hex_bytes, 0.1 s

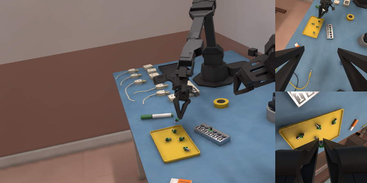R 77 528 955, -27 82 -51, 13 -50 -86, 8. L 234 335 702, -31 78 55, 88 3 47, 66. Camera 614, -6 40 92, 99 14 0

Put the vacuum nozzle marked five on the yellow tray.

7647828318A877C5DEFFF800800800800800800000
